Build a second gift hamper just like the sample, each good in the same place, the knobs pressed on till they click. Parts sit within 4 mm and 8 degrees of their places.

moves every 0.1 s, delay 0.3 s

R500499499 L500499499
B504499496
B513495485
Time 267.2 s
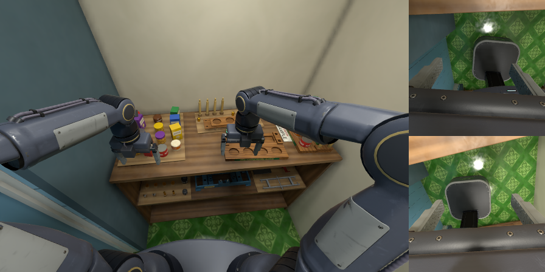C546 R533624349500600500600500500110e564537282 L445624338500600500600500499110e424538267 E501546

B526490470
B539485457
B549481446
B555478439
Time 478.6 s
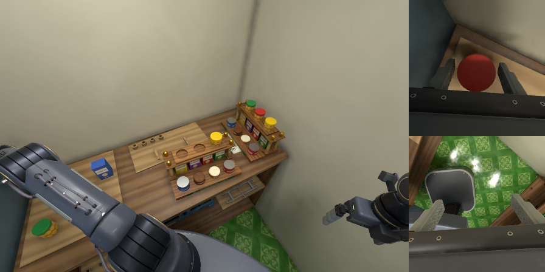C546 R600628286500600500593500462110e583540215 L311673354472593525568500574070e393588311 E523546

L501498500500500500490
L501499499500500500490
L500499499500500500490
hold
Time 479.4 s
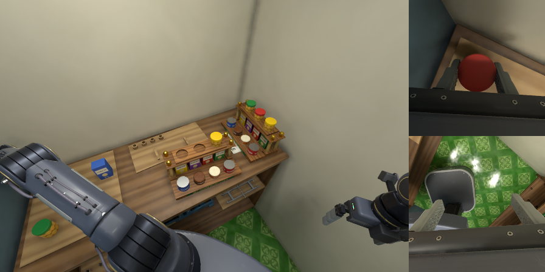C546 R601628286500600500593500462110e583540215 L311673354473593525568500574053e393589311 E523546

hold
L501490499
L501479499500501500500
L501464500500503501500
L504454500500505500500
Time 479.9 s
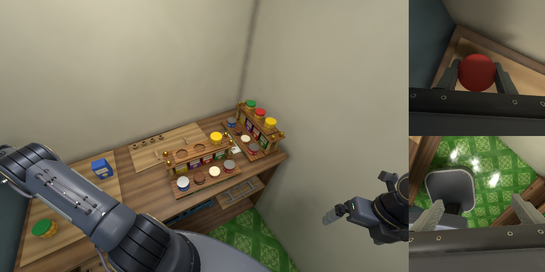C546 R600628286500600500593500462110e583540215 L311673354473593525568500574053e393589311 E523546

L514451501500505500500
L526456502500505500500
L541468504500505500500
L551482505500505499500
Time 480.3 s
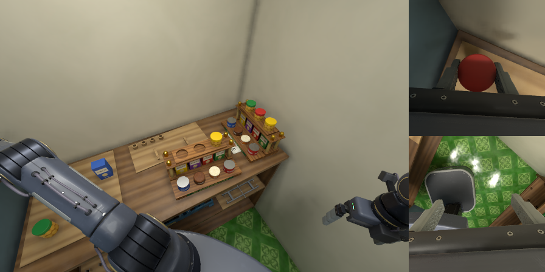C546 R601628286500600500593500462110e583540215 L311661354473593526570500571053e396582310 E523546

L556490506500506499500
L555492506500506500500
L557492506500505500500
L556492505500505499500
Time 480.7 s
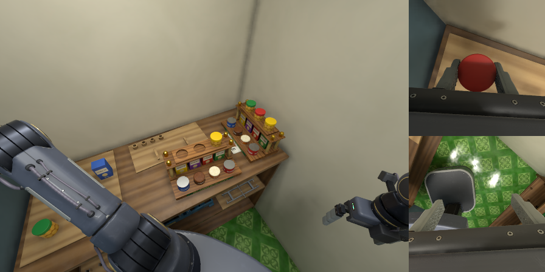C546 R600628286500600500593500462110e583540215 L326647356475593528575500566053e406564307 E523546

L555492505500505499500
L555492505500505500500
L557492506500506500500
L556492506500506499500
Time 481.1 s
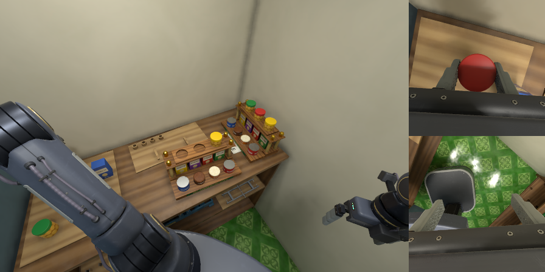C546 R600628286500600500593500462110e583540215 L349644359477593530580500560053e419551303 E523546

L556492506500505499500
L554492506500505500500
L556492506500505500500
L556492506500505499500
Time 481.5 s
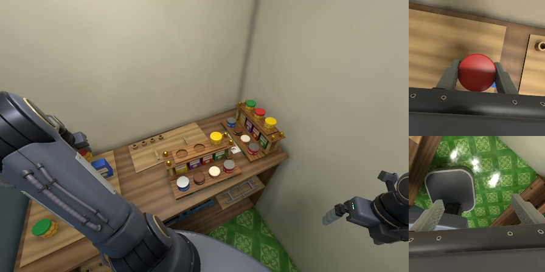C546 R600628286500600500593500462110e583540215 L373641362480593532585500553053e429543296 E523546

L557493506499506499500
L555493505499506500500
L556492506500505500500
L556492506500505499500
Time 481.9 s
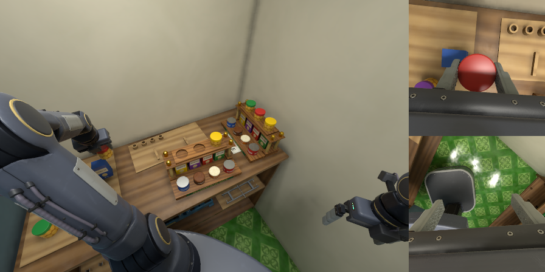C546 R600628286500600500593500462110e583540215 L395638365482593533588500547053e435539289 E523546

L555493505500505499500
L555493506500505500500
L556492506500505500500
L556492506500506499500
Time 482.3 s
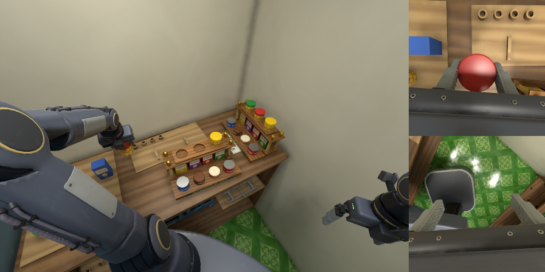C546 R600628286500600500593500462110e583540215 L419636368485593534592500540053e437537284 E523546

L555493505500506499500
L555493505500505500500
L555493506500505500500
L555492506500506499500
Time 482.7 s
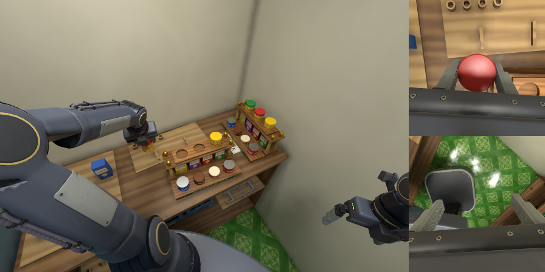C546 R600628286500600500593500462110e583540215 L442632370487593535594500533053e437538284 E523546

L555492506500506499500
L555493505500505500500e504507529
L556493505500505500500e507508533
L551496505500505499500
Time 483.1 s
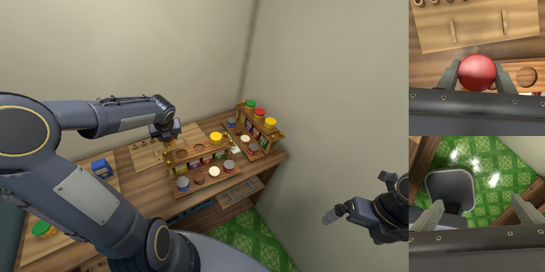C546 R600628286500600500593500462110e583540215 L465630373490593535597500525053e437539292 E523546

L541511504501505499500
L526528502501505500500
L511530501500504500500
L503522499
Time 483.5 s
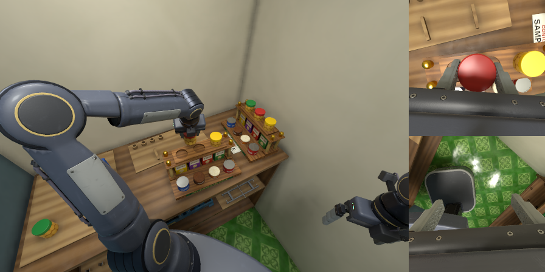C546 R600628286500600500593500462110e583540215 L488627376493593536598500518053e440542305 E523546

L499512498
hold
hold
hold
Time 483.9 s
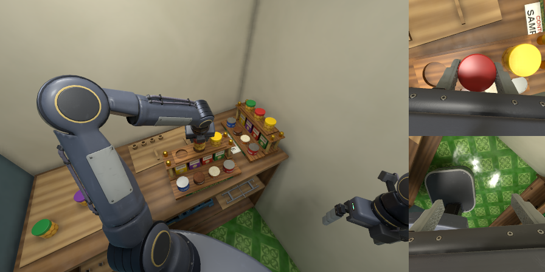C546 R600628286500600500593500462110e582540215 L495638377495593536599500513053e444545314 E523546

hold
hold
L499500499
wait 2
L499499499
hold
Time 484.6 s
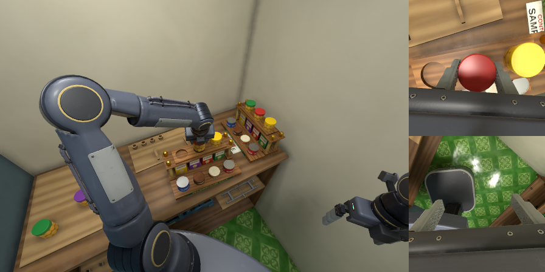C546 R600628286500600500593500462110e583540215 L495639377495593536599500513053e444545314 E523546

hold
L499500500
L499502500
L499504500
L500505499
L500505499
L500505499
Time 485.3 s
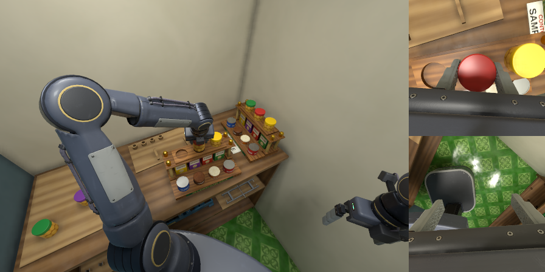C546 R600628286500600500593500462110e583540215 L494640377495593536599500513053e444545314 E523546

L499505499
L499504499
hold
hold
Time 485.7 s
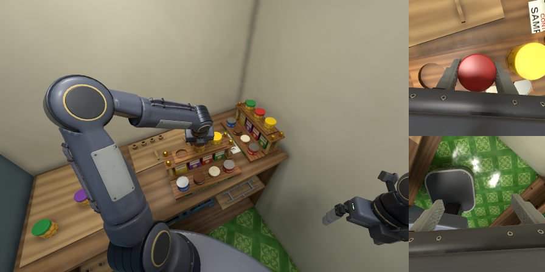C546 R600628286500600500593500462110e583540215 L494642377495593536599500513053e444546316 E523546

hold
L500500499500500500510
hold
hold
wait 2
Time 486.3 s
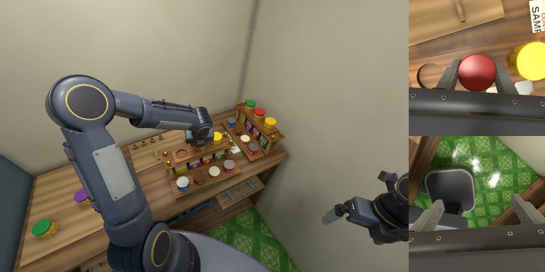C546 R600628286500600500593500462110e583540215 L494643377495593537599500513053e444546316 E523546

hold
L499498499
L499491499
L499481499
L500466499499500500500
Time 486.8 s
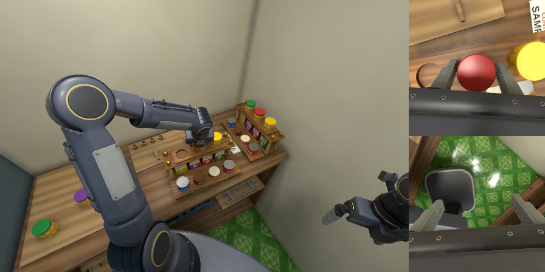C546 R600628286500600500593500462110e582540215 L494644377495593536599500513063e444546316 E523546

L498456497498499499507
L484462490497499499500
L468476482497498499500
L458494476497498500500
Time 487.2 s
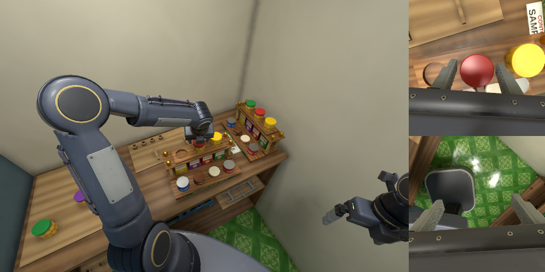C546 R600628286500600500593500462110e583540215 L494636377495593536599500513063e443544312 E523546

L453506474496498500500
L452513474496499499500
L451514473497499499500
L452513472497498499500
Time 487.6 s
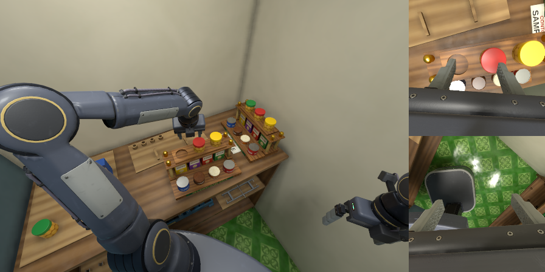C546 R600628286500600500593500462110e583540215 L483626370495595532599500516070e438540297 E523546

L452513472496498500500
L451514473496498500500
L452513473497498500500
L451513473497498499500
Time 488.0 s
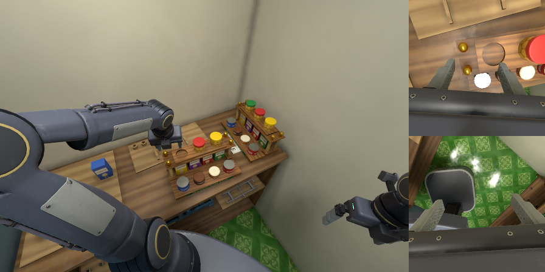C546 R600628286500600500593500462110e583540215 L463631359496596528598499518070e437537281 E523546

L452513473496499499500
L450514472496499500500
L451514473496499500500
L452513473497498500500
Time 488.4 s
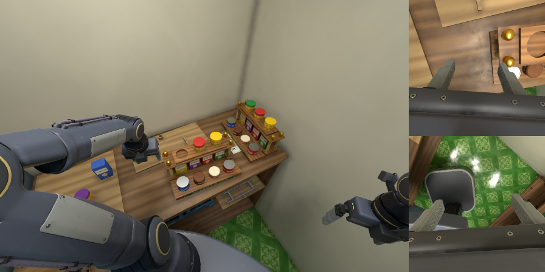C546 R600628286500600500593500462110e583540215 L443637348497597523598499520070e439536270 E523546

L451513473497498500500
L450514473496498500500
L451514473496499500500
L452514473496499500500
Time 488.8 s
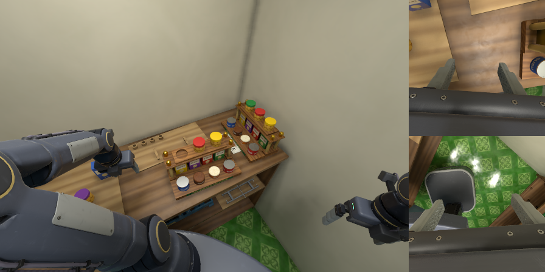C546 R600628286500600500593500462110e583540215 L423643337498598518597498522070e441536268 E523546

L451514472496499500500
L452513473496498500500
L451514473497498500500
L452514473497499500500
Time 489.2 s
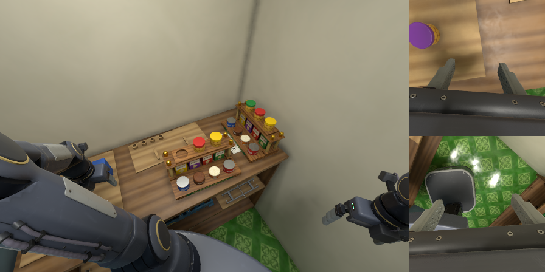C546 R600628286500600500593500462110e583540215 L403649326498599513597499525070e440536275 E523546

L452513473497499500500e476518538
L452513473496499500500e471522532
L452514473496499500500
L454513474497499500500
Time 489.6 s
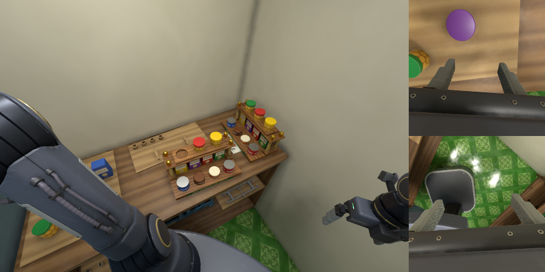C546 R600628286500600500593500462110e583540215 L382655314499600508596499527070e434540292 E523546

L456512475497498500500
L466509480
L477506487499499500500
L489502493499500500500
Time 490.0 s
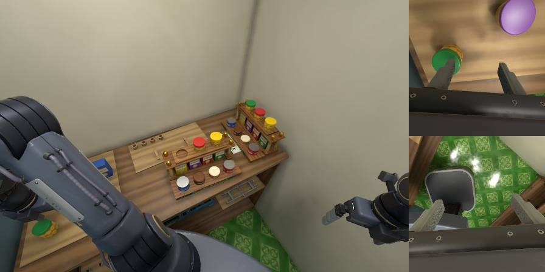C546 R600628286500600500593500462110e583540215 L363661303500600503596499529070e421550303 E523546

hold
L500499499
hold
hold
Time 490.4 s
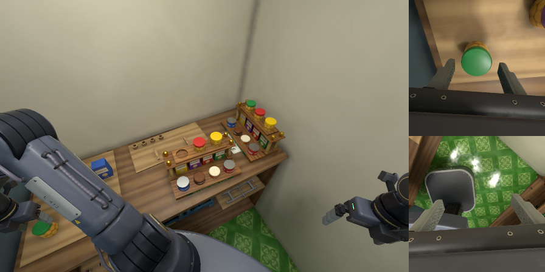C546 R600628286500600500593500462110e583540215 L352664297501600500595499530070e413557306 E523546

hold
hold
L502499500
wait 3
L501503499
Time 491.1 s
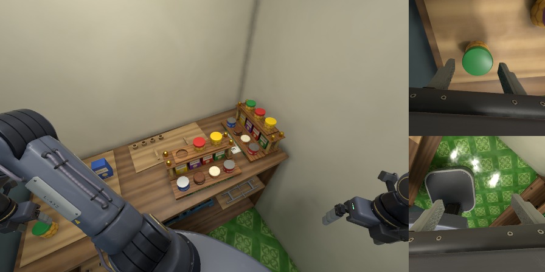C546 R600628286500600500593500462110e583540215 L352664297500600500595500530070e413557306 E523546

L501508499
L501516499
L501521499
L500521499
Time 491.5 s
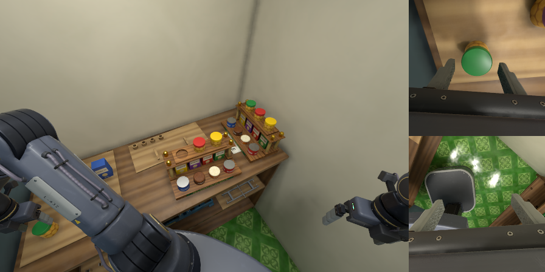C546 R600628286500600500593500462110e583540215 L352665297500600500595500530070e413557306 E523546

L500516500
L500508500
hold
hold
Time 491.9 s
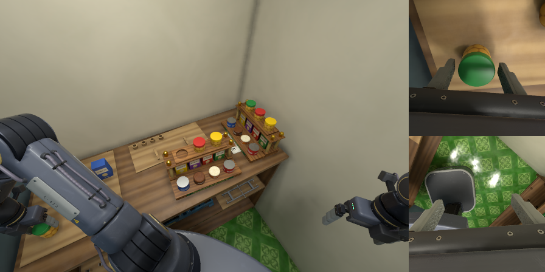C546 R600628286500600500593500462110e583540215 L352673297500600500595500530070e410561308 E523546

L501499499500500500460
L501499499500500500460
L500499500500500500460
L500499500500500501460
L501500500500500501490
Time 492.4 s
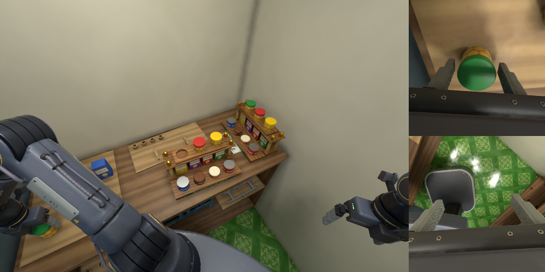C546 R600628286500600500593500462110e583540215 L352674297500600500595500530070e408563308 E523546

L501500499500500500490
L501500499500500500490
hold
L500500499500500500500
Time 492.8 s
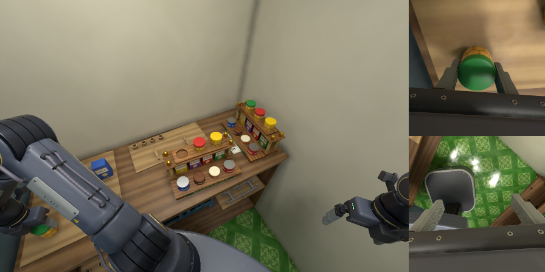C546 R600628286500600500593500462110e583540215 L352674297500600500595500530053e409562308 E523546

hold
hold
hold
hold
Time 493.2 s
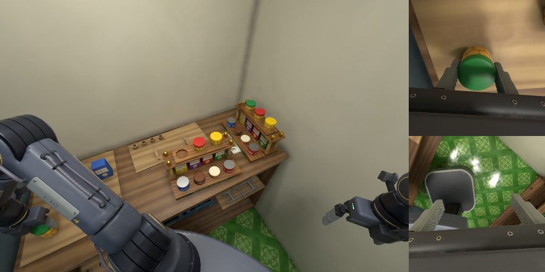C546 R600628286500600500593500462110e583540215 L352674297500600500595500530053e409562308 E523546

hold
L501491499
L502481500
L507468504
L515462508
L528468515
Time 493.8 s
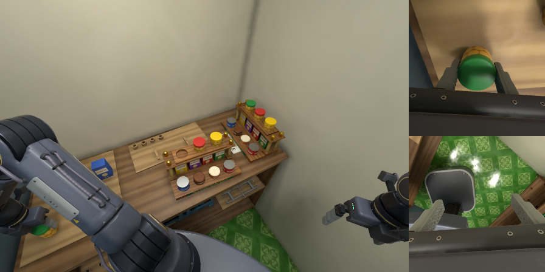C546 R600628286500600500593500462110e583540215 L352673297500600500595500530053e409562308 E523546

L540479521
L547485525
L547486525
L548486526
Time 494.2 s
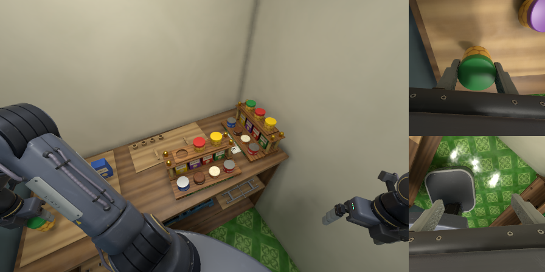C546 R600628286500600500593500462110e583540215 L358660300500600500595500530053e419552305 E523546

L547487525
L547487526
L546486525
L547486526
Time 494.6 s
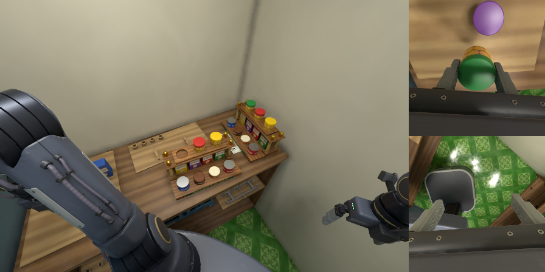C546 R600628286500600500593500462110e583540215 L377654311499600500595501530053e432541295 E523546

L548486526
L547487525
L546487525
L546487525
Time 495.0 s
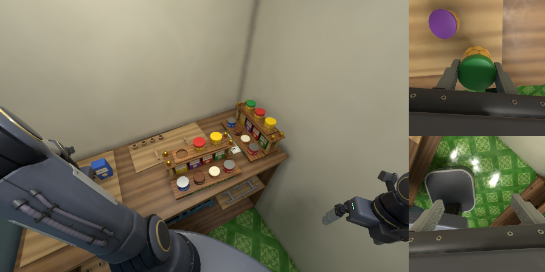C546 R600628286500600500593500462110e583540215 L397649322499600500595501530053e438537282 E523546

L547487525
L547486525
L546486526
L547486526
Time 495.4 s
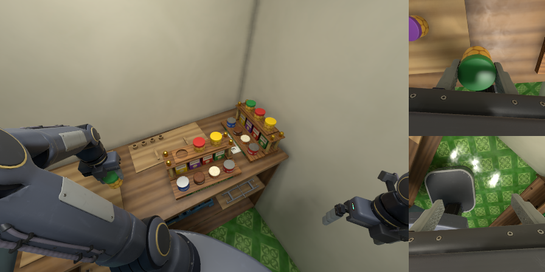C546 R600628286500600500593500462110e583540215 L416643333499600500595501530053e438537275 E523546

L547487525
L547487526
L546487525
L546487525
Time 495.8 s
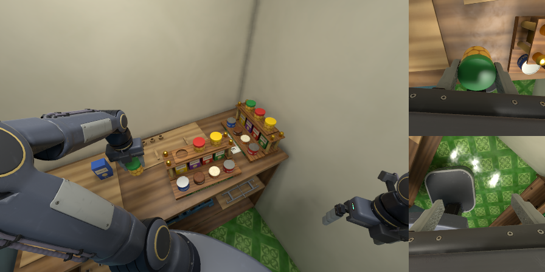C546 R600628286500600500593500462110e583540215 L436638344499600500595501530053e437537278 E523546

L546487525
L546487525
L544490524
L534507519
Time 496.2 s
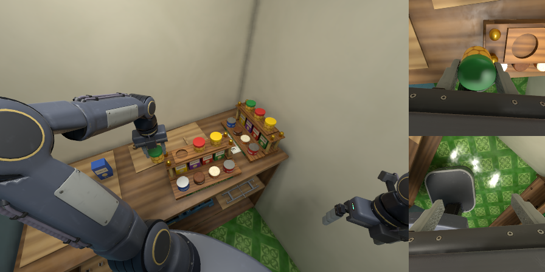C546 R600628286500600500593500462110e583540215 L455632355499600500595501530053e437538288 E523546

L522525512
L510530505
L503523500
L499512498
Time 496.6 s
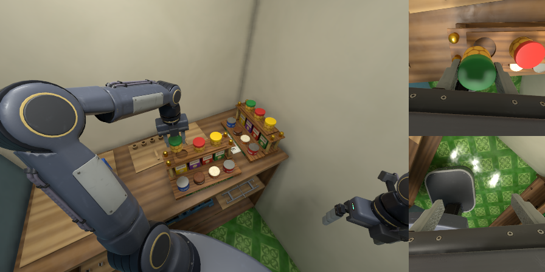C546 R600628286500600500593500462110e582540215 L473630365499600500595501530053e441540301 E523546

hold
hold
hold
hold
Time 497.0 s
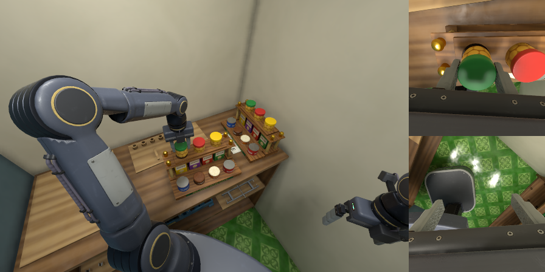C546 R600628286500600500593500462110e583540215 L476640366500600500595500530053e443542307 E523546

hold
L498499498
hold
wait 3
L500501499
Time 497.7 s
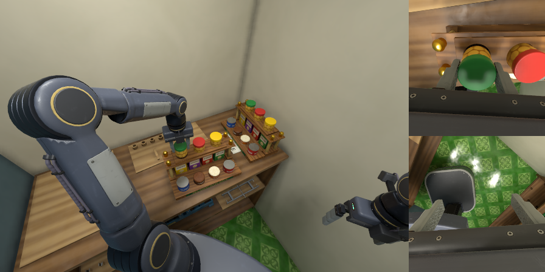C546 R600628286500600500593500462110e583540215 L475640366500600500595500530053e443542307 E523546

L500502499
L500504499
L500505499
L499505499
L499505499
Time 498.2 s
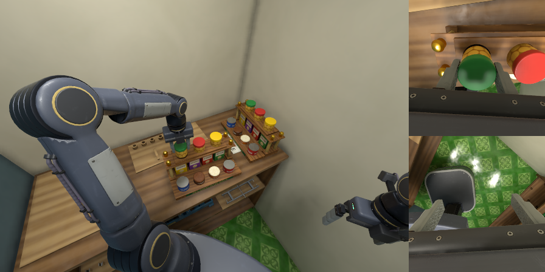C546 R600628286500600500593500462110e583540215 L475641366500600500595500530053e443542307 E523546

L500505499
L500504499
hold
hold
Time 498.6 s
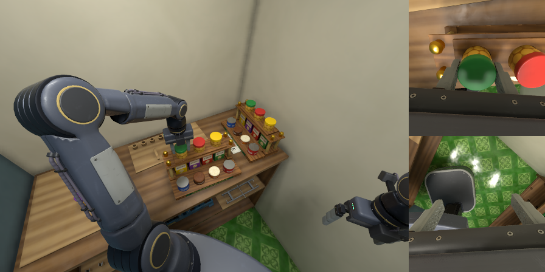C546 R600628286500600500593500462110e583540215 L475643366500600500595500530053e443542308 E523546

L499500499500500500510
hold
hold
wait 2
L500500499
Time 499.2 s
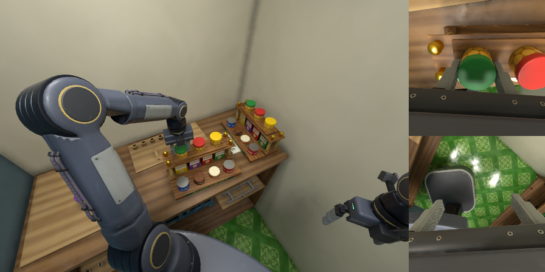C546 R600628286500600500593500462110e583540215 L475644366500600500595500530053e444543309 E523546

L500497499
L500489499
L500479499
L499467498
